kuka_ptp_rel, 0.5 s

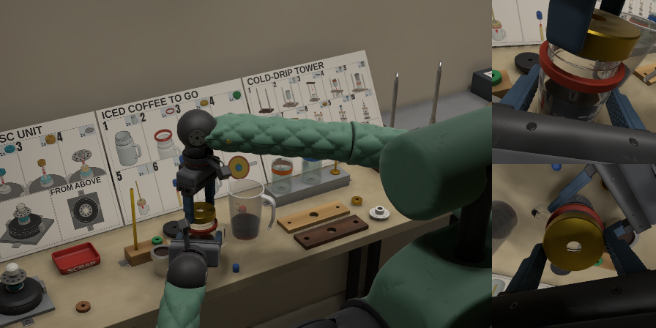R joints 81 22 -78 86 -100 98 -145, 850 17 948, 0 -1 -100, -47 88 0, 72. L joints 24 20 -31 109 -154 38 5, 849 17 875, 80 -57 -19, -58 -81 0, 76. Torso joints 632. Base. Camera -573 736 1979, 75 -44 -50, -51 -86 1

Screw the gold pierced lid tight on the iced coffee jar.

R: PTP_REL {A1 -1.20, A2 -0.14, A3 0.44, A4 -0.15, A5 -1.14, A6 -0.12, A7 -0.22}
R: GRIP(61.8)
L: GRIP(65.5)
